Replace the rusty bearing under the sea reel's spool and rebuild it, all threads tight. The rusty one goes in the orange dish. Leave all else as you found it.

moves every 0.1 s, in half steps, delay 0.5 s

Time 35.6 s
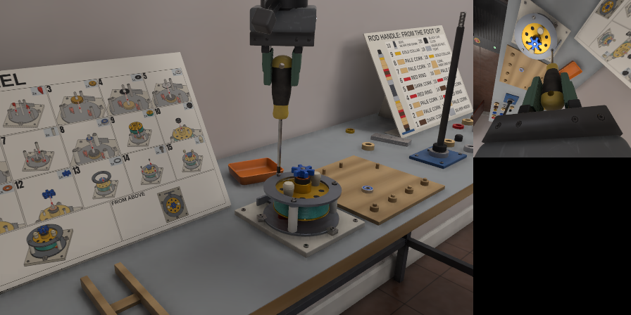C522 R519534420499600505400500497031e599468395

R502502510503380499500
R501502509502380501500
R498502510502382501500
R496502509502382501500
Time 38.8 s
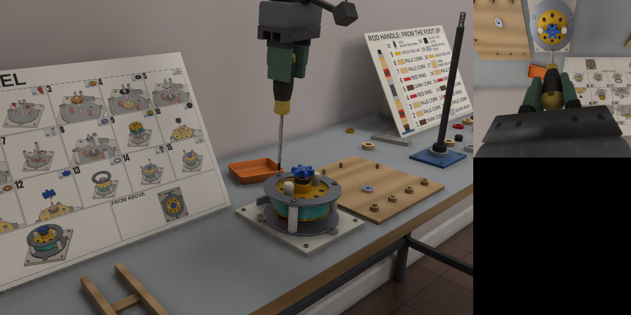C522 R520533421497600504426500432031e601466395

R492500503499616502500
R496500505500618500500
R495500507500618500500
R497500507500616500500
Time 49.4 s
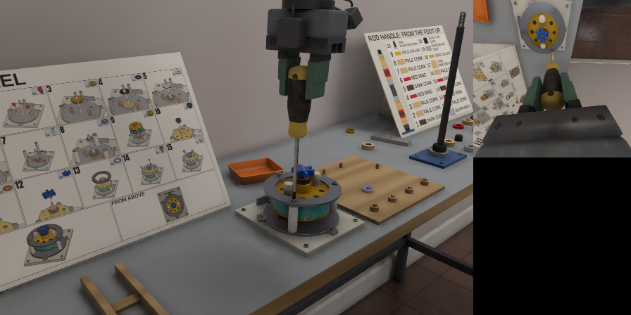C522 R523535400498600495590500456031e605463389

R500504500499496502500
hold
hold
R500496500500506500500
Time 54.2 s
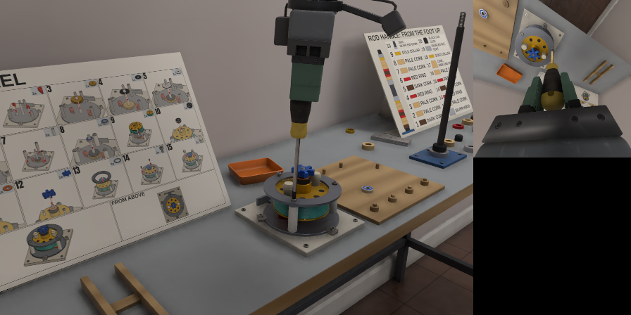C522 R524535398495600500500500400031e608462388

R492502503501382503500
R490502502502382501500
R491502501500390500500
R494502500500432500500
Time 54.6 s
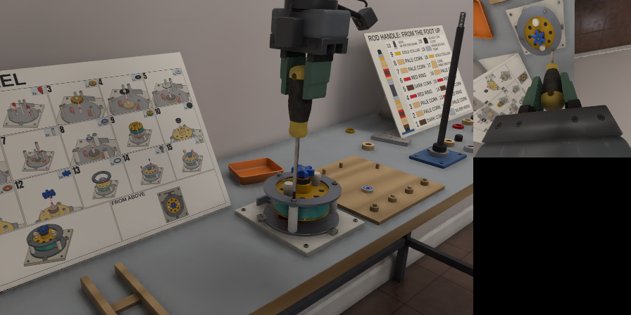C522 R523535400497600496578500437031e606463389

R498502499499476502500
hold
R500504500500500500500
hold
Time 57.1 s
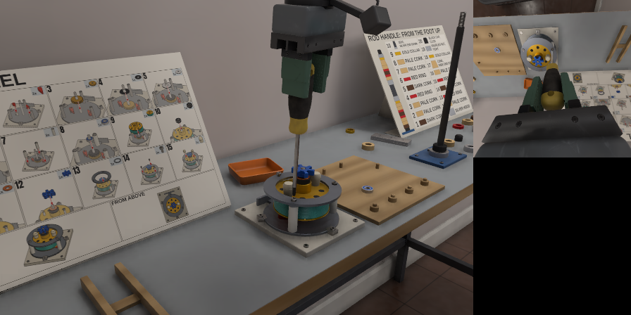C522 R523533396497600505424501435031e607462387

R493500506499616502500
R494500508500616500500
R497500507498618499500
R497500507500610500500
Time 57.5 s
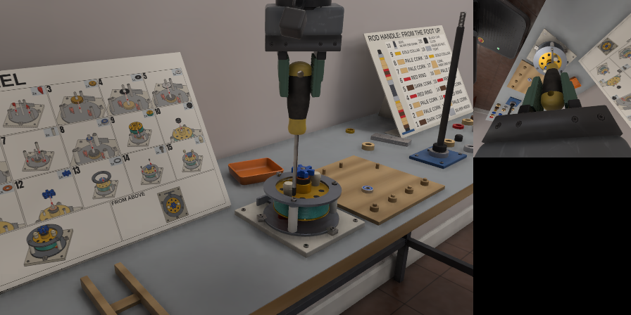C522 R521533396502600505404501529031e602464386

R498506506500566500500
R500512500500514500500
R502508496500454500500
R503504493500406500500
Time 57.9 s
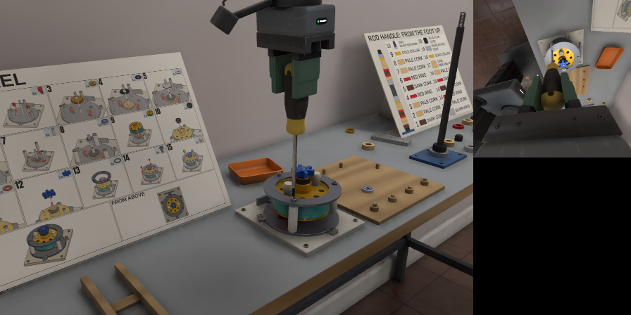C522 R520533397505600501462501593031e600466388

R503502493500386500500
R505504493500382500500
R507504494500382500500
R508504497500382500500
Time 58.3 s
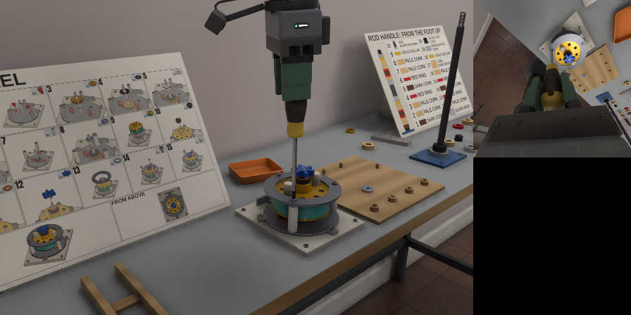C522 R520535398505600501476500597031e599466388

R509502499500382500500
R508502501500382500500
R507502503502382501500
R507502505502382501500
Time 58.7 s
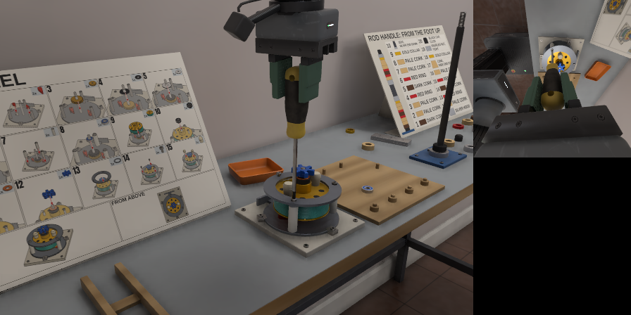C522 R521535396503600504415500553031e601466387

R506502507500380500500
R505502509500380500500
R503502508502382501500
R501502507502382501500
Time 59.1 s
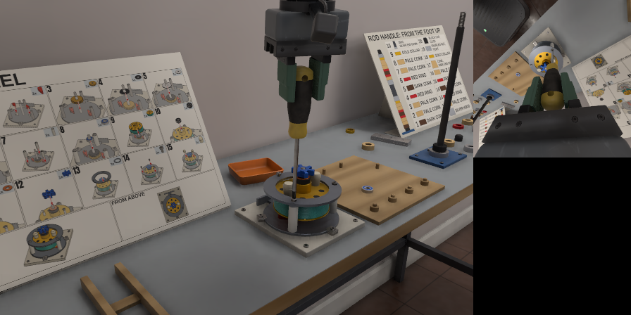C522 R523535396498600505410500457031e605463386

R499502508502382501500
R498502510500382500500
R496502509500382500500
R493502506502382501500
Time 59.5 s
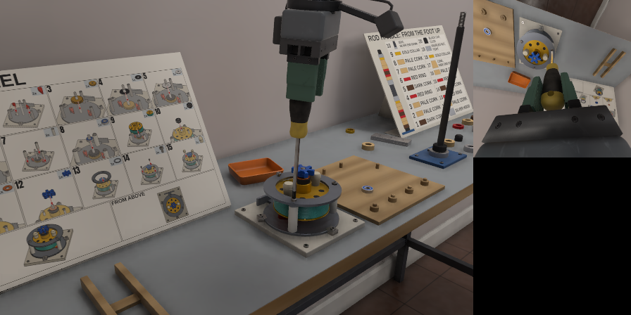C522 R524535398495600501477500403031e607462387

R492502503502382501500
R492502503499382502500
R492502503499382502500
R491502501500390500500
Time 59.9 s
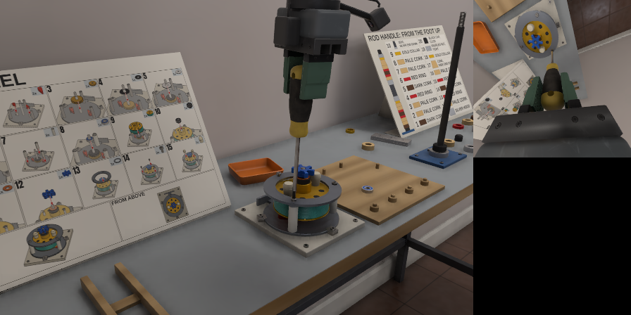C522 R524535399495600497552500415031e607462388

R494502500500430500500
hold
hold
hold
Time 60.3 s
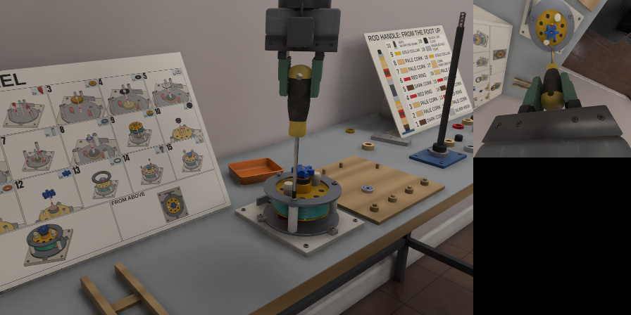C522 R522535400500600495600500499031e603464389

R500496500500506500500
R502490501500520500500
R504488500500558500500
R509492499500596500500
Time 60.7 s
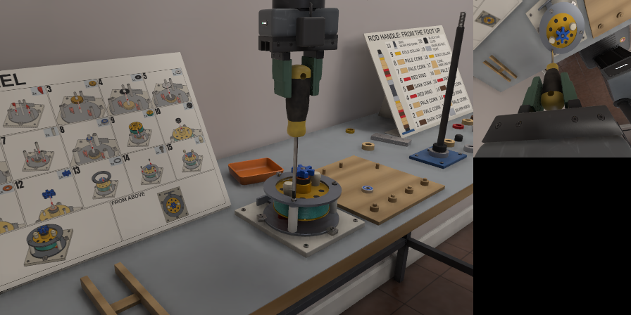C522 R521535400501600495596500529031e602465390

R509496499500612500500
R508498497500616500500
R507500494500618500500
R505500493500618500500
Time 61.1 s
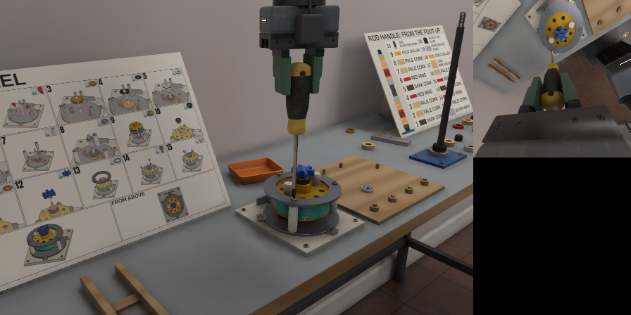C522 R522533400500600495600500509031e603464389

R503500493498616499500
R501500492498616499500
R501498492500616500500
R499498491500618500500
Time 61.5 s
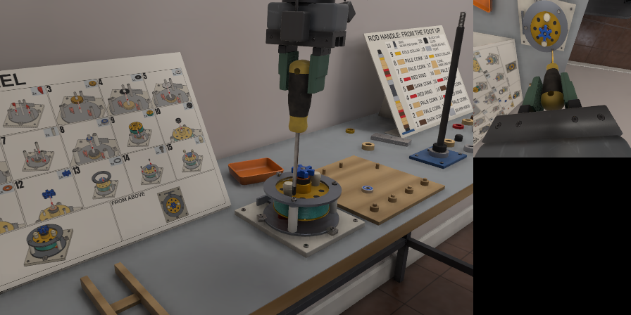C522 R524533400496600497571501430031e607462389

R497500492498618499500
R494502493498616499500
R494500493500616500500
R493500495500618500500
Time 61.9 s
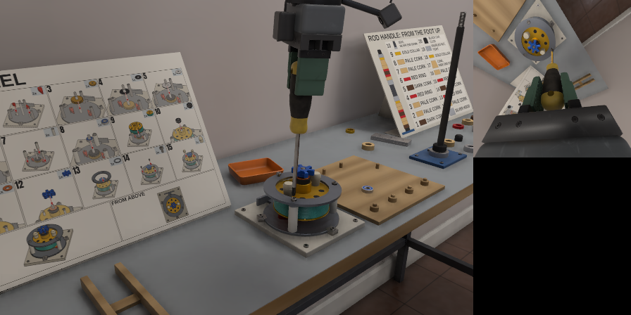C522 R524533398495600501491501400031e608462387

R492500499500618500500
R491500501500616500500
R493500501500616500500
R492500503500618500500
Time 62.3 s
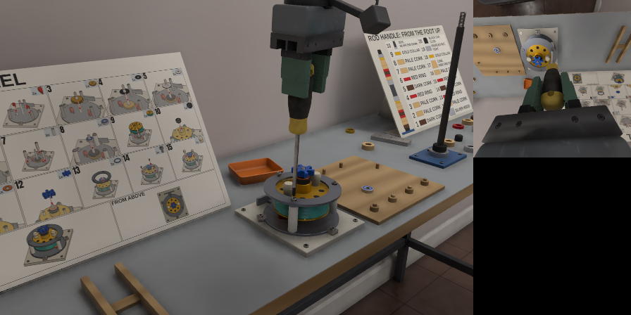C522 R523533396497600504424501435031e606462387

R493500506500618500500
R495500507500618500500
R497498507500616500500
R497500507500608500500
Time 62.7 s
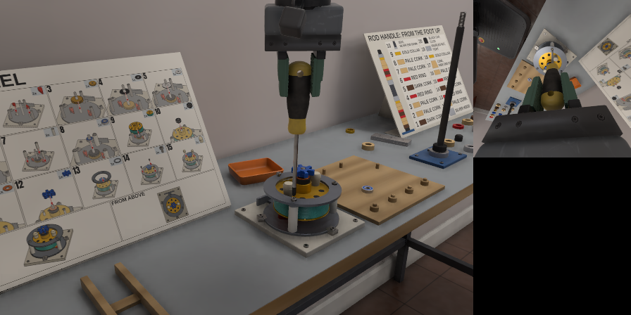C522 R521533396502600505404501528031e602465387

R498506504500568500500
R500512500500516500500
R502508496500454500500
R503504493500406500500
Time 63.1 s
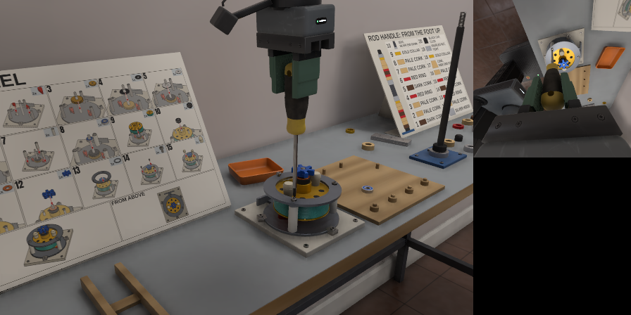C522 R520533397505600502452501588031e600466387

R505504493500386500500
R505504493500382500500
R506502496500380500500
R508502497500380500500
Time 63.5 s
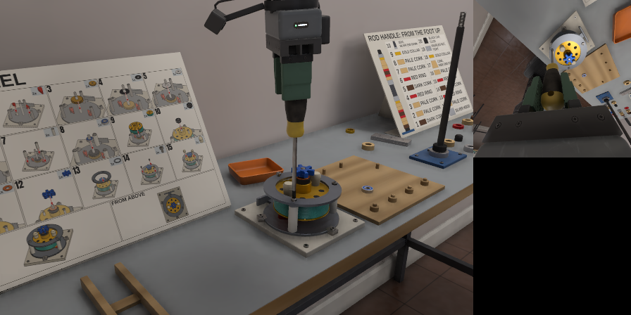C522 R520535398505600501476501597031e599466388

R509502499500382500500
R509502499500382500500
R507502503500382500500
R507502505500382500500
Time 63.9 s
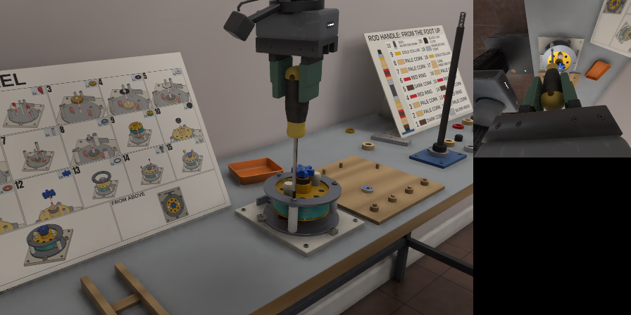C522 R521535396503600505410500543031e602465387

R507502505500382500500
R506502507502382501500
R503502508502382501500
R501502509500382500500
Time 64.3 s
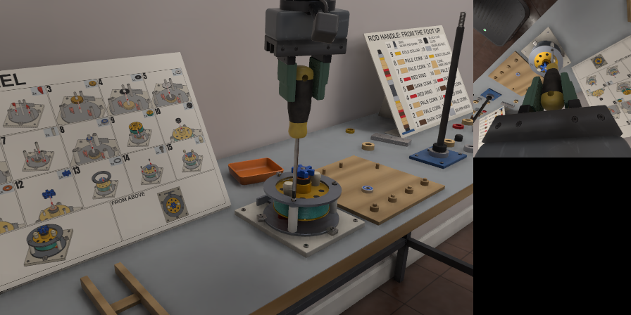C522 R523535396498600505410500457031e605463386

R498502510500380500500
R496502509502382501500
R495502507502382501500
R495502507502382501500
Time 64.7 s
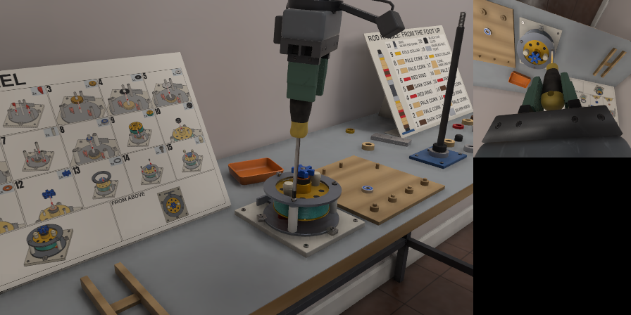C522 R524535398495600502477500403031e608462387

R493502506502382501500
R491502505500382500500
R490502502500382500500
R491502501500390500500
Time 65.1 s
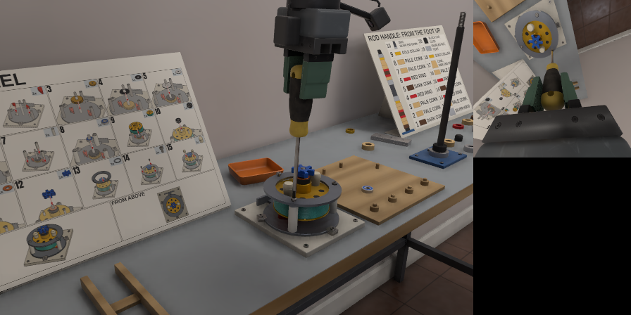C522 R524535399496600497562500421031e607462388

R496502500499430502500
hold
hold
R498502499500500500500
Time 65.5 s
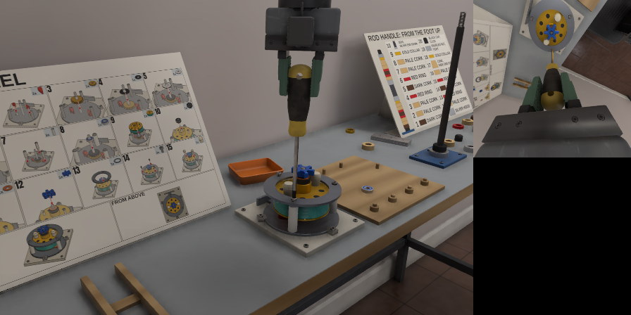C522 R522534400499600495599500488031e604464389

hold
R500502500500502500500
R500496500500508500500
R502490501500520500500
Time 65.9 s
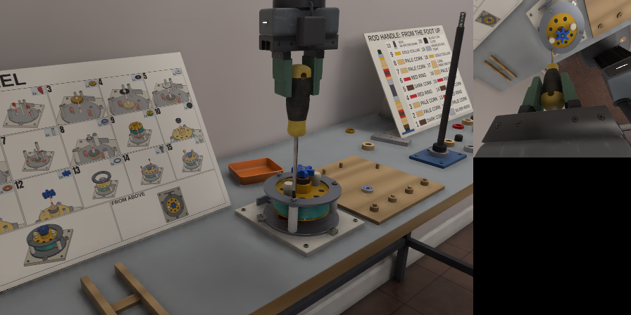C522 R522534400501600494596501530031e602465390

R504488500500558500500
R509492499500596500500
R509496499500614500500
R508498497500616500500
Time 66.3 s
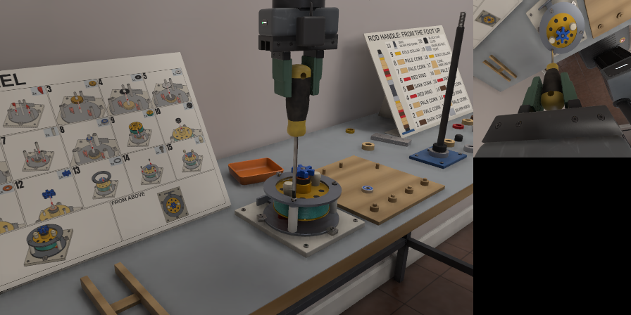C522 R521534400501600495596500528031e602465390

R507500494500616500500
R505500493498616499500
R505500493498618499500
R503500493500618500500
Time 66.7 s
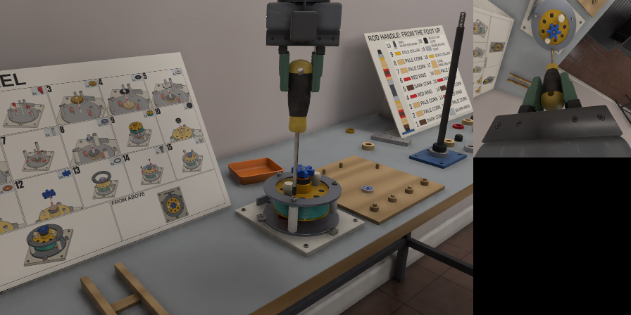C522 R523533400498600495594501467031e605463389

R499498491500616500500
R499500491498616499500
R497500492498618499500
R495500491500618500500
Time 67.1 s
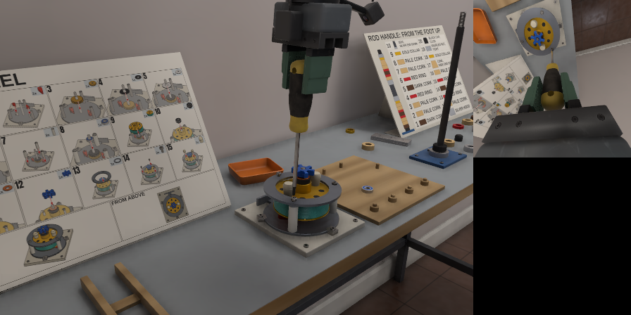C522 R524533399495600498544500410031e607462388

R494500493500616500500
R493500497500618500500
R492500499500618500500
R492500499500616500500
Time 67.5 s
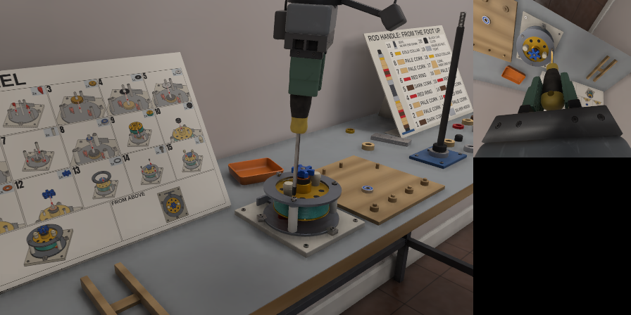C522 R524533397496600503449500414031e607462387

R493500501499616502500
R492500503499618502500
R493498506498618499500
R493500506498616499500
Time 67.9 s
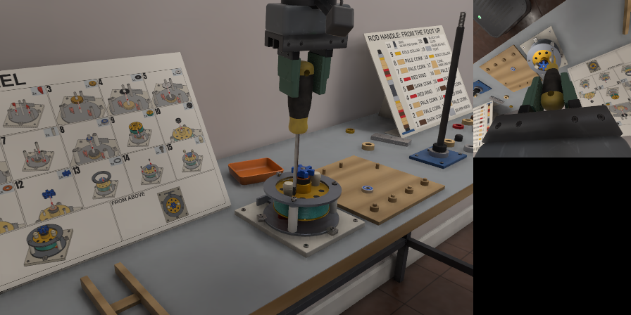C522 R522533396500600506401501485031e604463386

R494500508500616500500
R497500507500610500500
R500506504500568500500
R502512501500516500500
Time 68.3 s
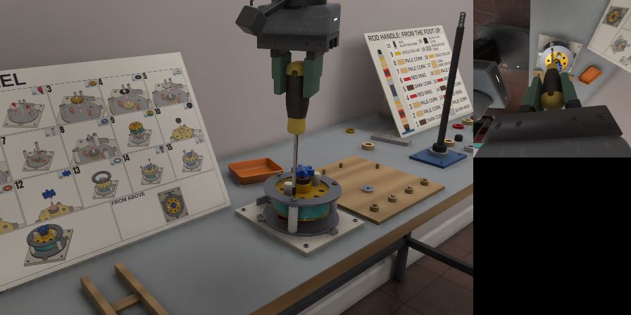C522 R521533397504600503426501567031e601465387

R502508496500454500500
R500504494500406500500
R503504493500386500500
R505502493500382500500
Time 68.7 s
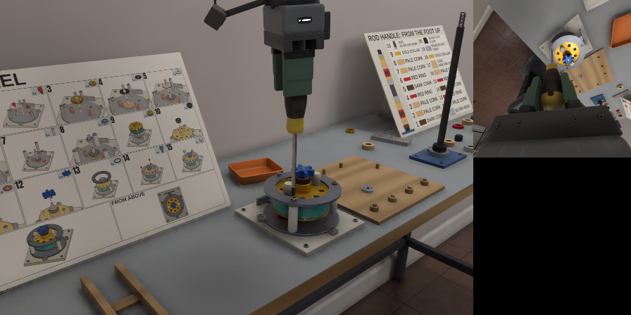C522 R520534398505600500489501599031e599466388

R507502494500380500500
R508502497500382500500
R509502499500382500500
R509502499500382500500
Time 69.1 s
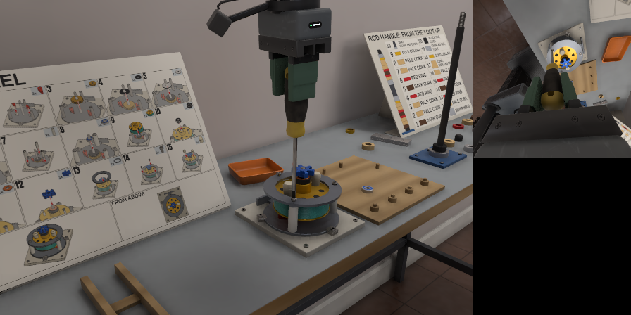C522 R520534397505600503447500585031e600466388

R508502501500382500500
R507502505500380500500
R506502507500382500500
R506502507500382500500
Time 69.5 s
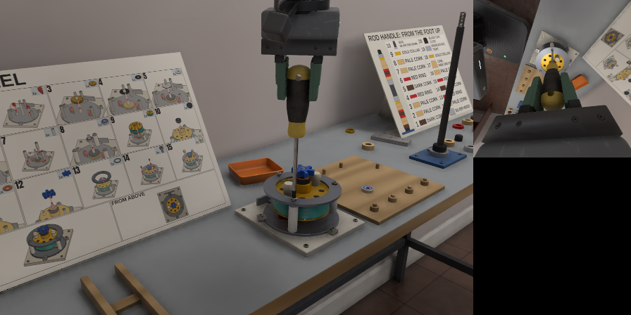C522 R522534396500600505400500500031e603464386

R503502508502382501500
R501502509502382501500
R498502510500382500500
R498502510500382500500
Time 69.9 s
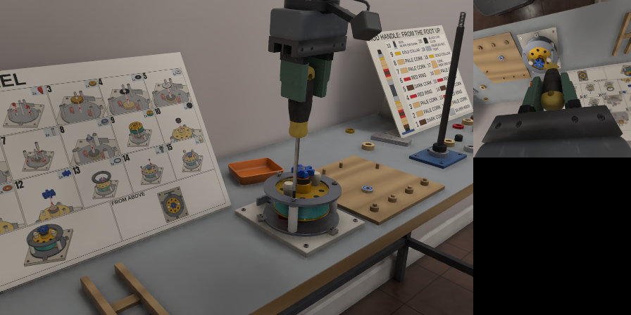C522 R524534397496600504437500422031e607462387

R497502507502382501500
R495502507502382501500
R493502506500382500500
R491502505500382500500
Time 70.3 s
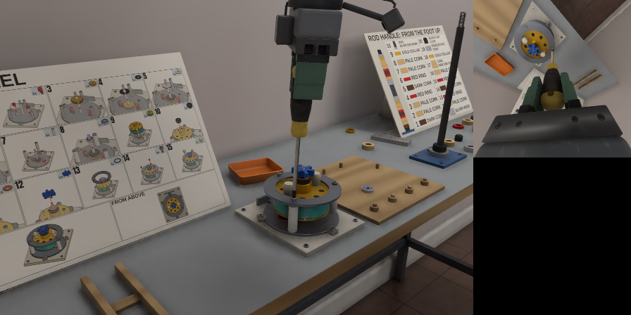C522 R524534399495600499521500402031e607462388

R491502501502380501500
R491502501502390501500
R496502500500432500500
R497502501499476502500
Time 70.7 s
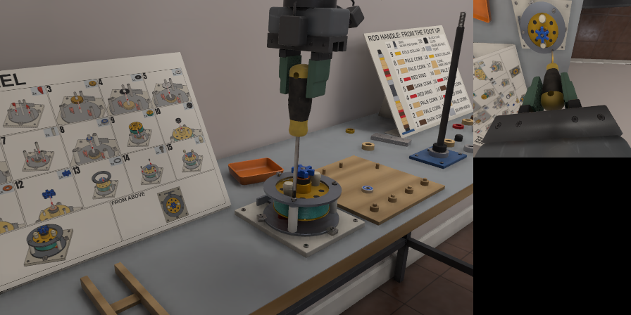C522 R523534400497600496584500446031e606463389

hold
R500502500500500500500
hold
hold
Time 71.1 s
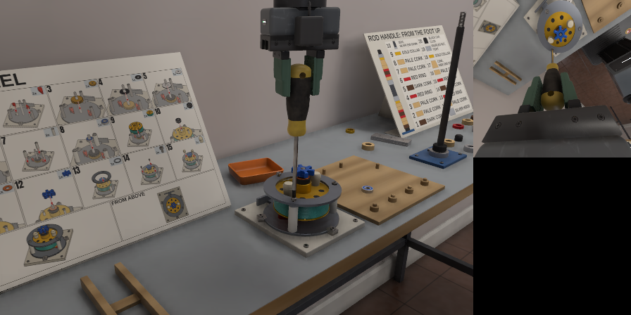C522 R521534400501600495597500525031e602465389

R500496500500508500500
R502490501500520500500
R504488502500558500500
R508492501500596500500
R509496499500614500500
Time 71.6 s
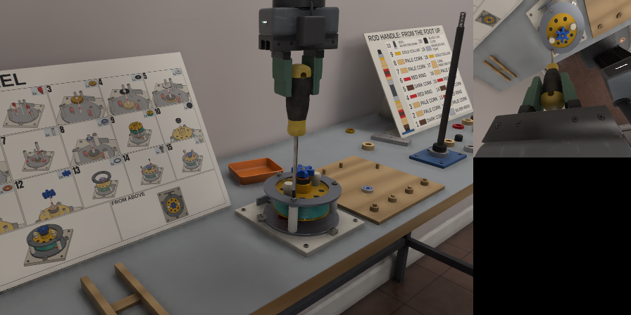C522 R521534400501600495595500530031e602465390

R508498497500616500500
R507500494498616499500
R505500493498616499500
R505500493500616500500
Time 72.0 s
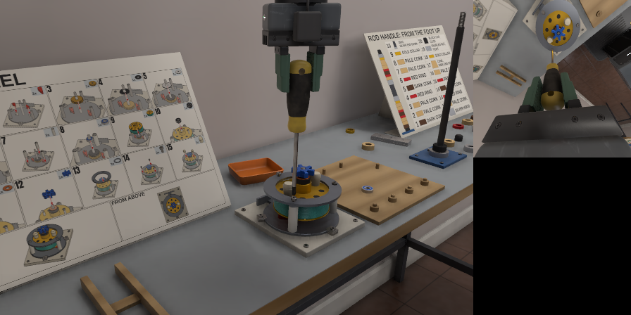C522 R522533400500600495600500499031e603464389

R504500491500618500500
R502498490500618500500
R499500491498616499500
R497500492498616499500
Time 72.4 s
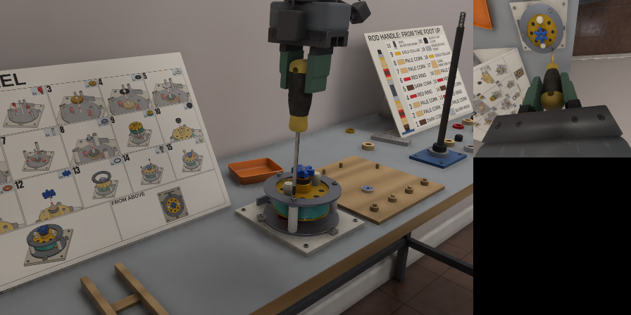C522 R524533399496600497554500416031e607462388

R494500493500618500500
R492500494500618500500
R493500495500618500500
R492500499500616500500
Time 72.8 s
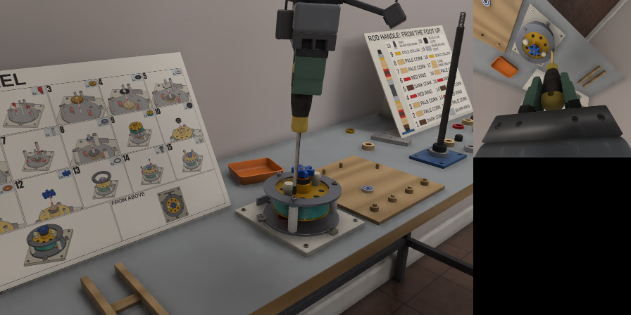C522 R524533397495600502469500405031e608462387

R492500499499616502500
R491500501499618502500
R492500503498618499500
R493500506498616499500
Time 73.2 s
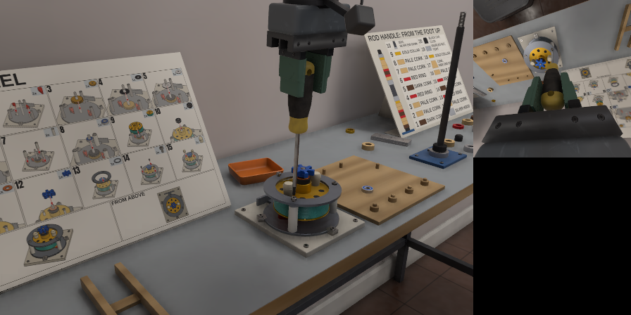C522 R523533396499600505407501464031e605463386

R495500507500616500500
R497498507500618500500
R497500507500610500500
R498506506500568500500
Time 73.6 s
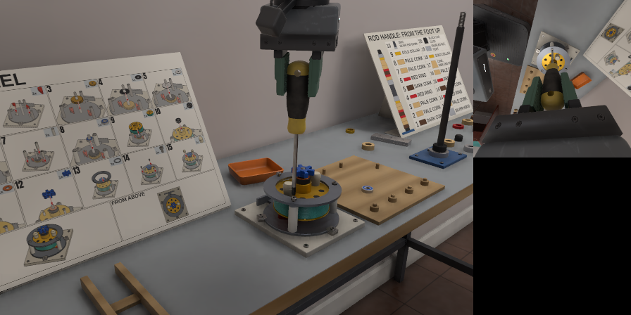C522 R521533396503600504413501549031e602465387

R499512502500516500500
R502508496500454500500
R503504493500406500500
R504504491502386501500
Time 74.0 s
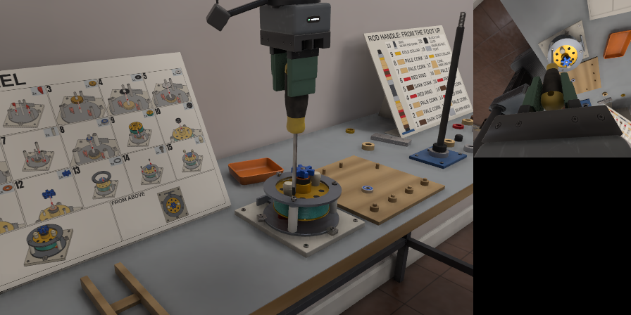C522 R520533398505600500481501598031e600466388

R505504493500384500500
R506504496500382500500
R508504497500382500500
R509504499500382500500
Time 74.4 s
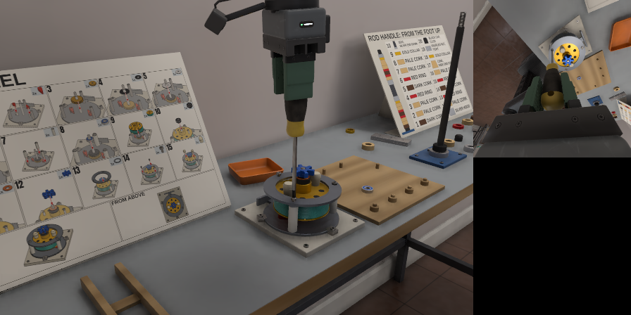C522 R520534397505600502457500590031e600466388

R508504501500382500500
R507504503500382500500
R507504503502382501500
R507504505502382501500
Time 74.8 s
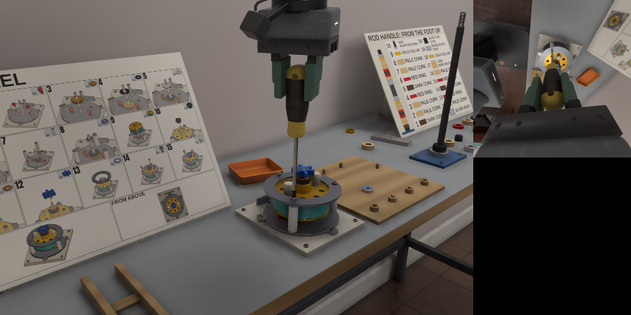C522 R521534396502600505403500524031e603464386

R505504509500382500500
R502504510500384500500
R502504510502384501500
R499504508502382501500
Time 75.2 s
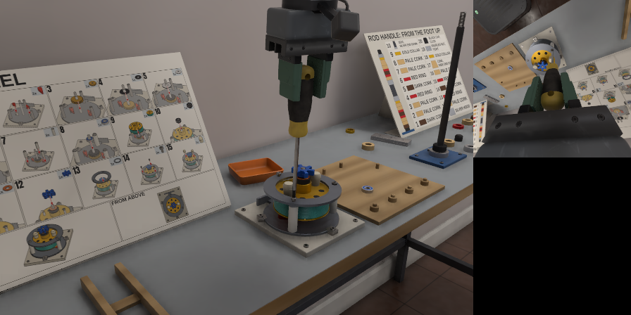C522 R523534396497600505420500440031e606462386

R498504510502382501500
R496504509500382500500
R494504508502382501500
R491502505502382501500
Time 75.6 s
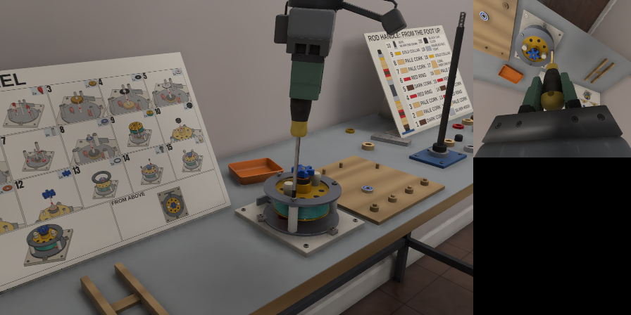C522 R524534398495600501485500401031e608462387

R491502505502382501500
R492504503500382500500
R491504501500384500500
R492504499502382501500
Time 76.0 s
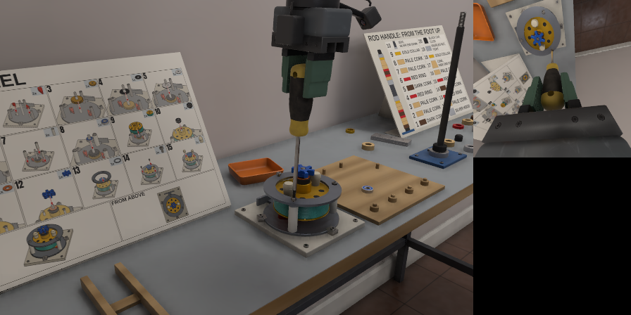C522 R524534400496600496575500434031e606462389

R491504496502382501500
R493504495500382500500
R493504495500390500500
R497504497500432500500
